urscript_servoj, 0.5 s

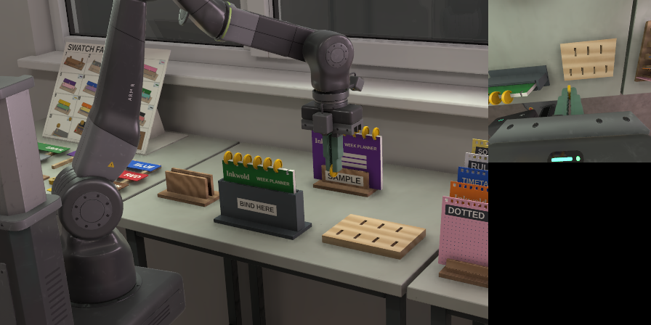R joints 45 28 84 0 68 -34, 346 -385 161, 0 -1 -100, -19 -98 1, 4. Torso joints 340. Camera -1072 -891 704, 85 42 -33, 42 -91 -7
servoj([0.7914, 0.4863, 1.4606, -0.0078, 1.1910, -0.6015])
rq_move(246)
set_torso([0.340])

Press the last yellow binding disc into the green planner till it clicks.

servoj([0.5990, 0.3408, 1.6272, -0.0028, 1.1757, -0.4107])
rq_move(255)
